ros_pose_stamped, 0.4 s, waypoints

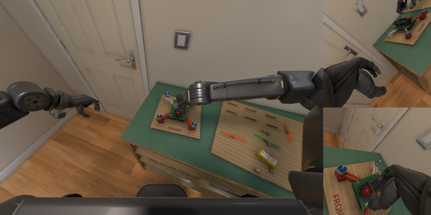R 484 -91 139, -1 0 -100, 97 23 -1, 18, tips 14 18 91, 14 61 92, 5 37 62, -8 34 55, -18 33 50. L 429 317 172, 0 0 -100, -87 50 0, 32, tips 13 -17 104, 20 -62 105, 5 -62 105, -8 -34 55, -18 -32 50. Base. Head 0 50. Camera 130 1 562, 64 0 -77, 0 -100 0
right_pose: {position: {x: 0.4842, y: -0.0908, z: 0.1385}, orientation: {x: -0.619, y: -0.785, z: 0.002, w: 0.002}}
right_gripper: {position: 0.0183}
right_thumb: {thumb_x: 0.0136, thumb_y: 0.0181, thumb_z: 0.0908}
right_index: {index_x: 0.0137, index_y: 0.0613, index_z: 0.0915}
right_middle: {middle_x: 0.0050, middle_y: 0.0366, middle_z: 0.0623}
right_ring: {ring_x: -0.0084, ring_y: 0.0339, ring_z: 0.0553}
right_little: {little_x: -0.0182, little_y: 0.0329, little_z: 0.0500}
left_pose: {position: {x: 0.4288, y: 0.3167, z: 0.1722}, orientation: {x: -0.502, y: 0.865, z: 0.000, w: 0.002}}
left_gripper: {position: 0.0324}
left_thumb: {thumb_x: 0.0128, thumb_y: -0.0167, thumb_z: 0.1041}
left_index: {index_x: 0.0203, index_y: -0.0615, index_z: 0.1052}
left_middle: {middle_x: 0.0049, middle_y: -0.0618, middle_z: 0.1049}
left_ring: {ring_x: -0.0085, ring_y: -0.0337, ring_z: 0.0555}
left_little: {little_x: -0.0181, little_y: -0.0325, little_z: 0.0500}
base: {forward: 0.0000, left: 0.0000, turn_left: 0.000}
head: {pan: 0.002, tilt: 0.871}

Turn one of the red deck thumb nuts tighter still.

right_pose: {position: {x: 0.4842, y: -0.0907, z: 0.1580}, orientation: {x: -0.619, y: -0.786, z: 0.003, w: 0.003}}
right_gripper: {position: 0.0187}
right_thumb: {thumb_x: 0.0137, thumb_y: 0.0180, thumb_z: 0.0908}
right_index: {index_x: 0.0143, index_y: 0.0617, index_z: 0.0921}
right_middle: {middle_x: 0.0047, middle_y: 0.0364, middle_z: 0.0617}
right_ring: {ring_x: -0.0084, ring_y: 0.0339, ring_z: 0.0554}
right_little: {little_x: -0.0180, little_y: 0.0330, little_z: 0.0500}
left_pose: {position: {x: 0.4288, y: 0.3168, z: 0.1722}, orientation: {x: -0.502, y: 0.865, z: 0.000, w: 0.002}}
left_thumb: {thumb_x: 0.0129, thumb_y: -0.0165, thumb_z: 0.1042}
left_index: {index_x: 0.0203, index_y: -0.0611, index_z: 0.1051}
left_ring: {ring_x: -0.0085, ring_y: -0.0338, ring_z: 0.0556}
left_little: {little_x: -0.0180, little_y: -0.0323, little_z: 0.0494}
base: {forward: -0.0001, left: 0.0000, turn_left: 0.000}
